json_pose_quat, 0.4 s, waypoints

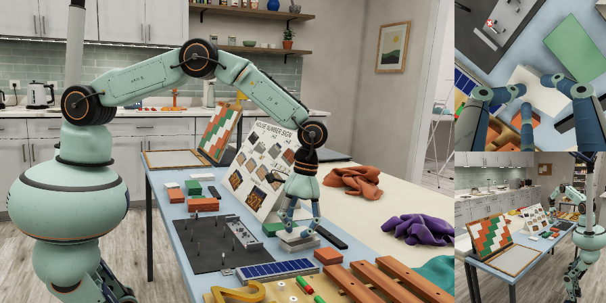R 440 -422 853, -15 -1 -99, 98 12 -15, 33, tips 0 -15 142, 28 9 146, -28 8 146. Base. Camera -66 -1098 1232, 41 89 -21, 91 -41 3
{"arm": {"position": [0.440, -0.422, 0.853], "rotation": [0.050, -0.661, -0.747, 0.054], "gripper": 0.033, "thumb": [0.000, -0.015, 0.142], "index": [0.028, 0.009, 0.146], "middle": [-0.028, 0.008, 0.146]}, "base": [0.000, 0.000, 0.000]}

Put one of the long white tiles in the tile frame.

{"arm": {"position": [0.407, -0.344, 0.906], "rotation": [0.048, -0.667, -0.741, 0.054], "gripper": 0.018, "index": [0.009, 0.005, 0.139], "middle": [-0.009, 0.005, 0.139]}}
